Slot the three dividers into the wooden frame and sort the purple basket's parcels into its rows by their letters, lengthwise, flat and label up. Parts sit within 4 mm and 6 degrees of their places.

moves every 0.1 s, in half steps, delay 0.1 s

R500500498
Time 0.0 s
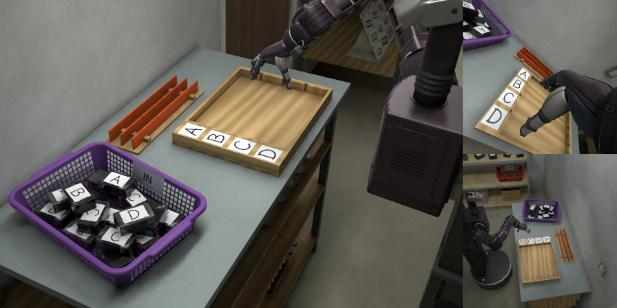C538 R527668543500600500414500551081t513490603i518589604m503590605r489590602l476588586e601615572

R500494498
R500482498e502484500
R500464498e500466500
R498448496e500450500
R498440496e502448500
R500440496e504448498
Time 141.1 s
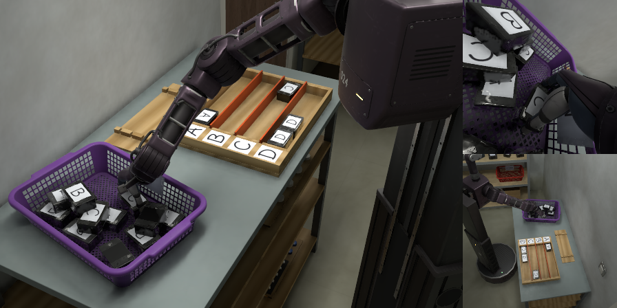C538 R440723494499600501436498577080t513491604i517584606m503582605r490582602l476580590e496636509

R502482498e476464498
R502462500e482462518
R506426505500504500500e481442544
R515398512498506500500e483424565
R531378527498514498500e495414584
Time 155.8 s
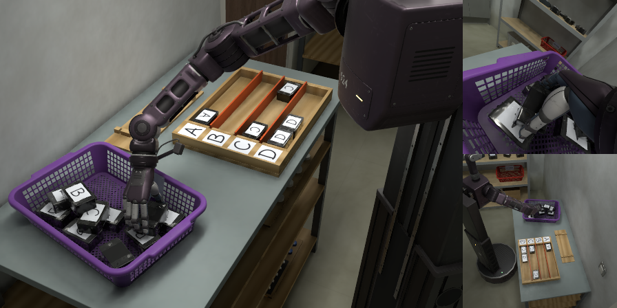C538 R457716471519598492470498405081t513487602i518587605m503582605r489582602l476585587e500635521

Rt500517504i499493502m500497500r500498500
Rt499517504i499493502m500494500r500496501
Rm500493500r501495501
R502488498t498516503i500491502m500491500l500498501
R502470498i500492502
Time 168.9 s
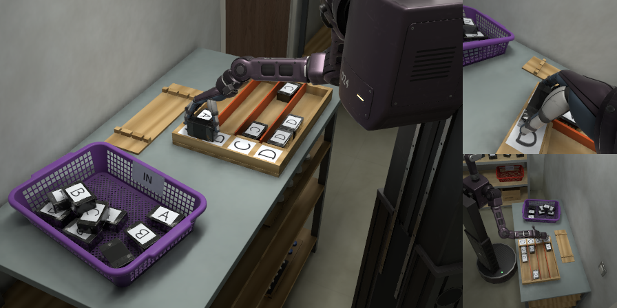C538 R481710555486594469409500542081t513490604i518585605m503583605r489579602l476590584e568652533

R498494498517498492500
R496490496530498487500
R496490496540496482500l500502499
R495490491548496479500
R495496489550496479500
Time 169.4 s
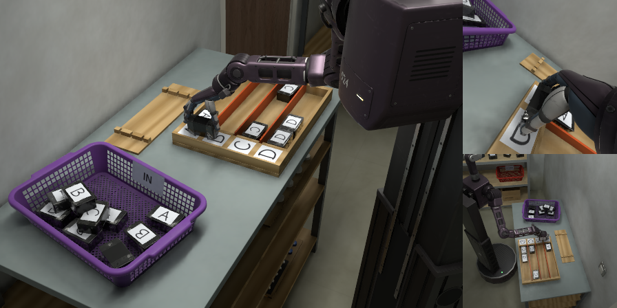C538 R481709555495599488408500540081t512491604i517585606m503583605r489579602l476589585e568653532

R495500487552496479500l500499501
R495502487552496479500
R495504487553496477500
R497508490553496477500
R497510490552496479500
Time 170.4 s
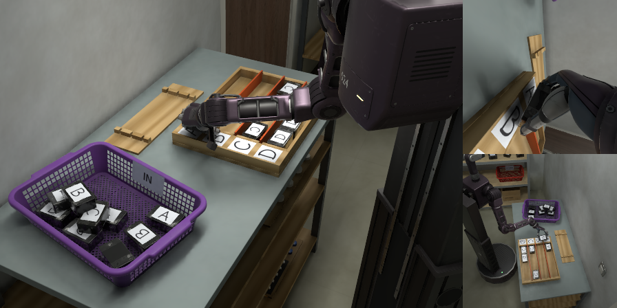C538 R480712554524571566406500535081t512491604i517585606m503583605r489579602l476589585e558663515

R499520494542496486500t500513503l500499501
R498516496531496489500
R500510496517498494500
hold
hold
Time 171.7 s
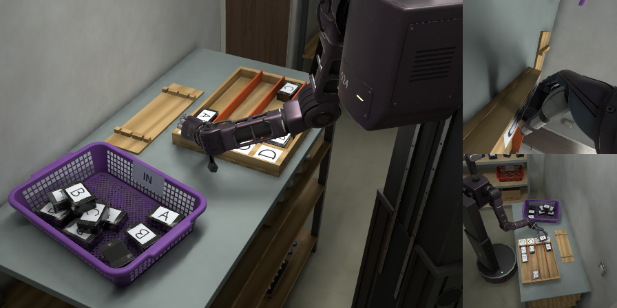C538 R480716554528549582405500532081t512490603i517585606m503583605r489579602l476588586e552665510

Rt500509502i500494501m500495500
Rt500503501i500498500m500498500
Rt500499500i500501500m500501500r500501500l500501499
Rt500497498i500504499m500504500r500504500l500503498
Rt500495497i500505498m500505500r500506500l500505497
Rt499492495i500508496m500511497r500513497l500504497
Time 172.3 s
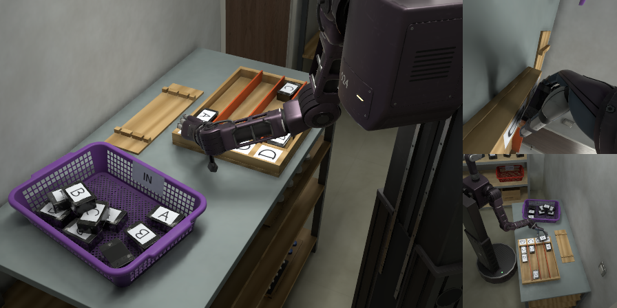C538 R480716554528549582405500532081t513488603i518587605m503585605r489580602l476588585e552665510

Rt500496498i500507496m500508497r500512497
Rt500501500l500501499
R500498498t502502501r501504499
R500492498492500503500i500504498l500502499
R502486498479500508500
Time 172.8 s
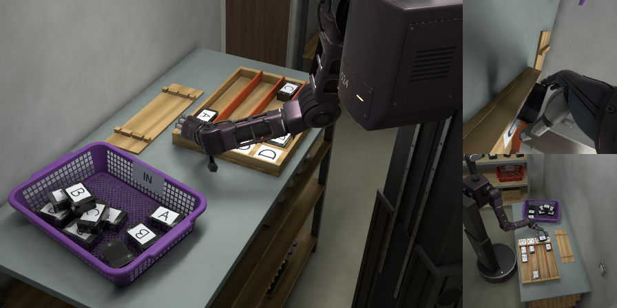C538 R480716554528549582405500532081t513484600i517591603m503594602r489594599l477590584e552665510

R504478502460500514500
R504472504448500519500t499500500l500501499e538486540
R501468508439500522500
R501468508435500521500t499500500
R503470508435500523500
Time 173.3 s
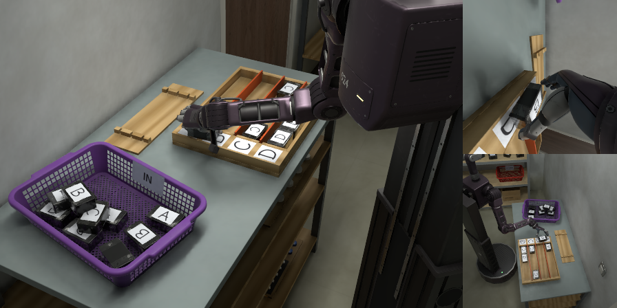C538 R481712554522575563405500533081t513485600i517591603m503595602r490595599l477592583e559663516

R503474506435500521500
R503476508437500522500
R501480508440500520500
R501484506450502517500
R502488504463502512500
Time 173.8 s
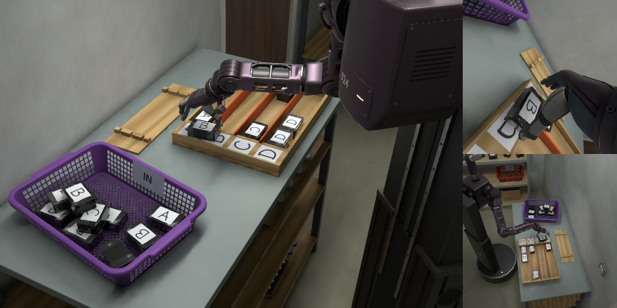C538 R481707555505599513405500532081t513485600i517591603m503595602r490595599l477593582e567654531

R500492500479500508500
hold
hold
hold
hold
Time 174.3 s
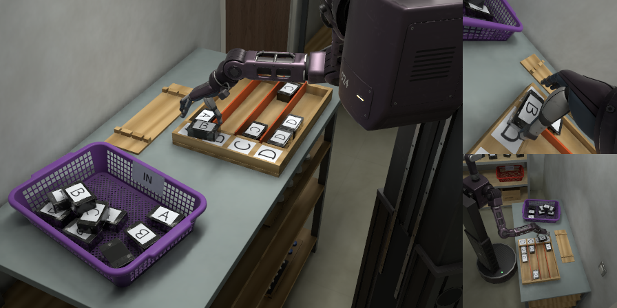C538 R481705555500600500405500533081t513485600i517592603m503595602r490595599l477593582e568652533

hold
R500500496
R498502496
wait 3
R504504500491500505500
R506510505483502508500
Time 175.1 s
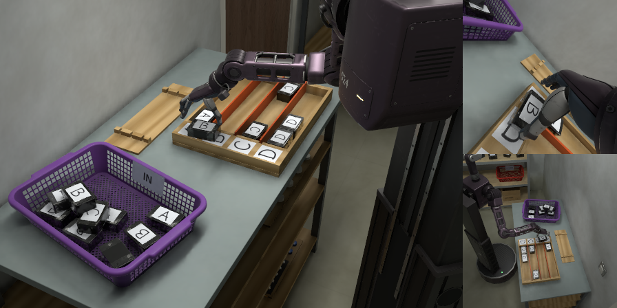C538 R481706555500600500405500533081t513485600i517592603m503595602r490595599l477593582e568653533

R507518507479502510500
R505526507481502508500
R504534504
R502536500
R500526496
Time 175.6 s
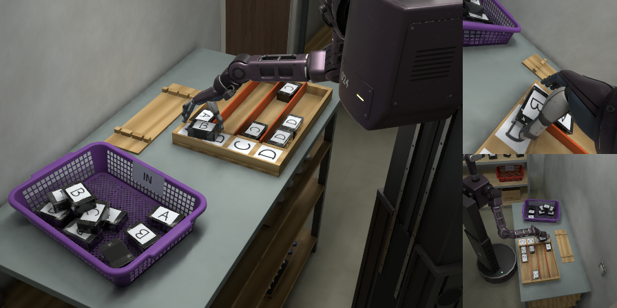C538 R482712557494599487406499534081t513485600i517592603m503595602r490595599l477593582e568652535

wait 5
R498498498
hold
hold
Rt500504503i500492503m500496503r500496503l500495503
hold
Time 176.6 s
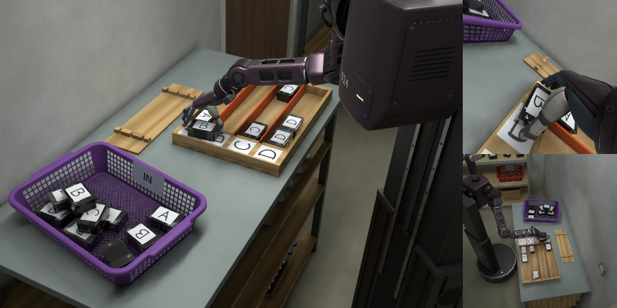C538 R482714556494599487406499534081t513485600i517593603m503595602r490595599l477592582e567652534

Rt500505502m500495502r500495502l500496503
Rt500505502i500496500m500494501r500494501l500498502
Ri500497500m500494500r500494500
Rt500501500i500500499m500494500r500494500l500497502
Rt500499499i500504499m500495500r500495500l500497502
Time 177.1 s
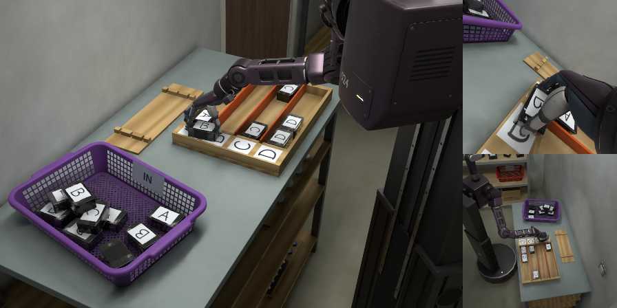C538 R482714556494599487406498534081t513489603i517583606m503586605r490586602l477587586e567652534

Rm500494501r500494500l500497502
Rm500495500r500494500l500496502
Rt500499500m500495500r500494500l500496502
Rt500505502i500498501m500501500r499500500
Rt499513503i500495501m500501500
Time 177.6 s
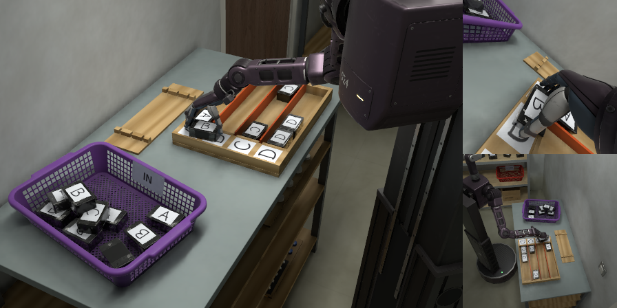C538 R482714556494599487406499534081t513486602i517587605m503579605r490578602l476581589e567652534

Rt499518504i500492502m500499500r500501500
Rt499514503m500496500r501497501
R498490500t499516504i500490501m500489500r501495501l500495502
R498476500
R495468510500508500500i500492500r500497500
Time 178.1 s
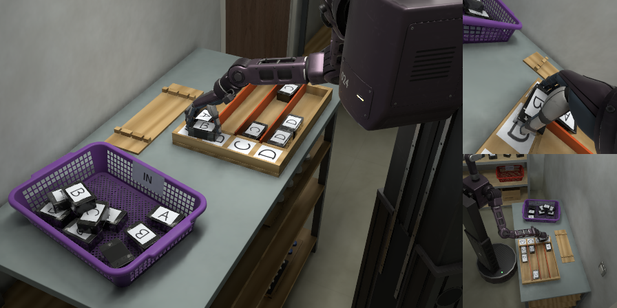C538 R482713556494599487406499534078t513490603i517581606m503580605r490580602l476578591e567652534

R494472523500518500500t499518504i500495501m501492500
R485480543498532498500i500495501
R479488562498546496500
R472492577496556496500
R471494583496562496500
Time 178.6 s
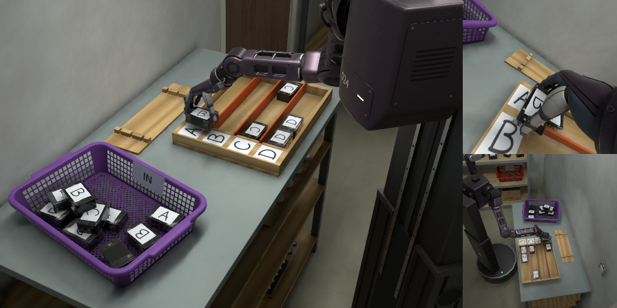C538 R479708566493599487416501554078t513490603i518581606m504580606r489580602l477576592e564653534

R478494580496564496500
R484494573496566496500
R498494558496564498500
R510494543496564498500
R524494525496564498500
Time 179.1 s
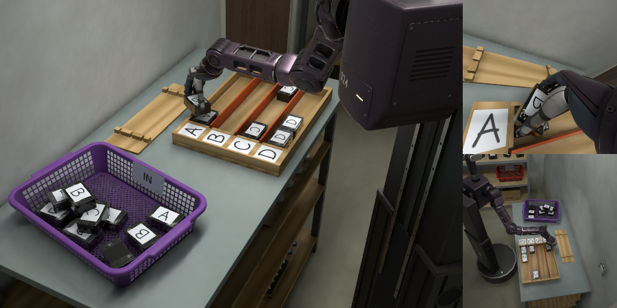C538 R476707584489599488457506590078t513490603i518581606m504580606r489580602l477576592e547655530

R535494512496566498500t498517503i500493500r501497500
R549494495496564500500
R563496478494564499500
R572494467494564499500
R574494462494564499500
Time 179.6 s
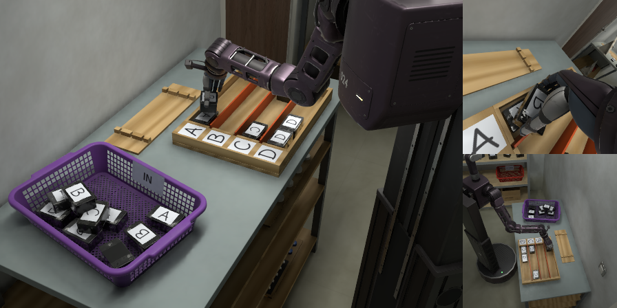C538 R485706584484598490503511599078t513490603i518580605m504580606r490580602l477576592e546659524

R570496463496558502500e483530416
R564502464496550502500e456528401
R549516469496538500500e451518412
R530532479498524498500e473508453
R515534490t500517503i499494501m499492499r500496501e490502483
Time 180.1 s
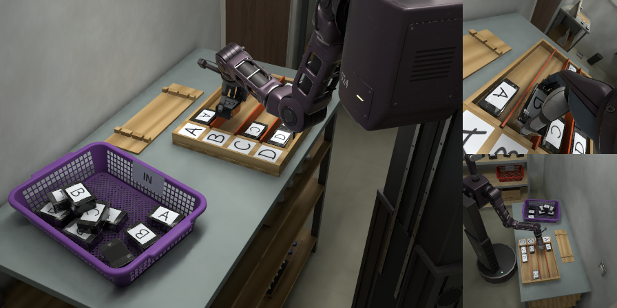C538 R499707576480598494542515590078t512490603i518580605m504580606r490580602l477576592e542665505

R506522497500504500500
hold
R500500496500500500500r501498500
R500498496
hold
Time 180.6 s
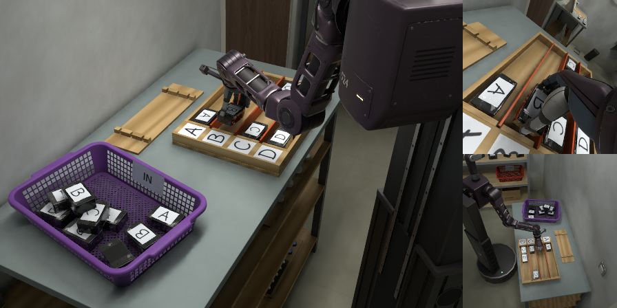C538 R501711576480598494545515588078t513490603i517581605m503580605r490580602l477576592e541666503

hold
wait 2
R498512500498498498500
R498524500494496497500
R498532500
R500532498t498516503i500493501m501492500r500497500
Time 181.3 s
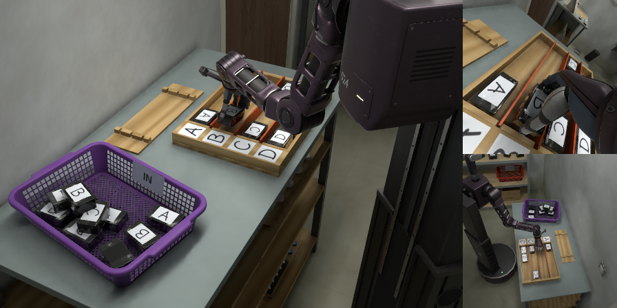C538 R500713576481598492544516589078t513490603i517581605m503580605r490580602l477576592e541666503

R500530498
R500526498
R500516498
hold
hold
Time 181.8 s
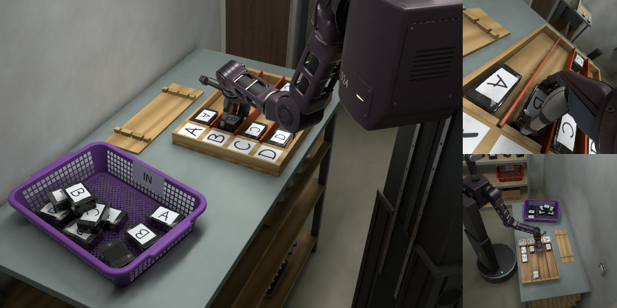C538 R500720576481598491543517589078t513490603i517580606m503580605r490580602l477576592e540665504

Rt501512501i500495500m500495500r500498500l500498500
Rt501509501m500496500r500498500l500497500
Rt501508500i500496500m500496500
Rm500496500r500498500l500498500
R500504496t501503500i500499500m500498500r499500500l500501500
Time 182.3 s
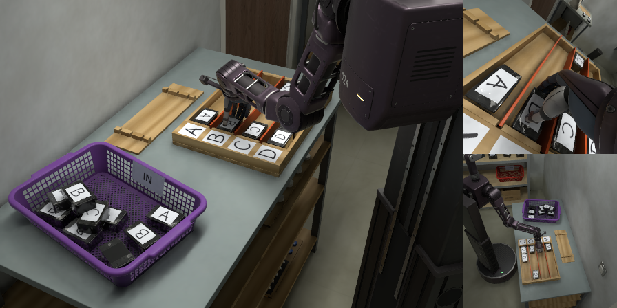C538 R501719576481598491543517589051t512508606i517572606m504572605r490576602l477572592e540665504

R499506494t500492499i501509499m500508500r499508500l500509497
R499508492t500480495i501519496m500516499r500516498l501513495
R497506488t500477494i501520495m500521497r500515497l500516492
R495500489t500480493m500516497r500512497l500512493
R497494492t500490496i500506498l499508495
R497480494t500497499
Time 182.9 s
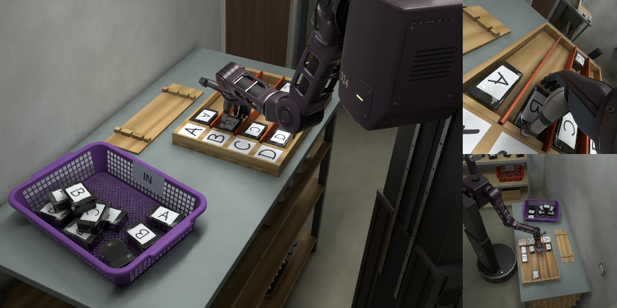C538 R500720575481598491543517589081t513484600i518593602m503593603r489594599l477590583e540665503

R495458491t500501501
R480446478502494500500
R457452451504484500500
R431468424504474500500
R411478404506468501500
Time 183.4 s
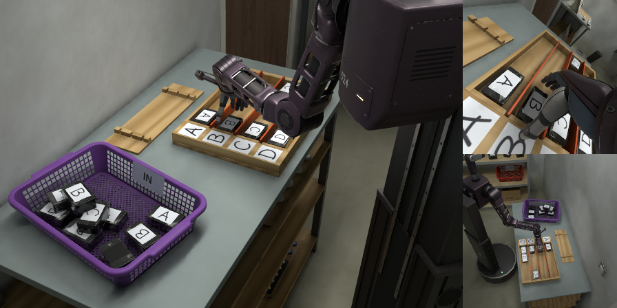C538 R497712571481598491540516590081t513484601i518594601m503595602r489595599l476593582e539666500

R401486393506466503500
R395488388508464503500e481498450
R397488391506464503500
R397486391506462505500e479494468
R399488391506464505500e478494476
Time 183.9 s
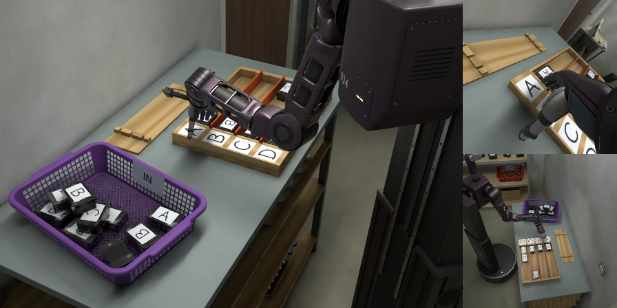C538 R474708547483598492513511599081t513484601i518594601m503595602r489595599l476593582e535666488

R399488389506464505500e476492481
R399488389506464505500e466488480
R399486391506462505500e459484484
R397488389503462506500e457482491
R397488389503462506500e448478493
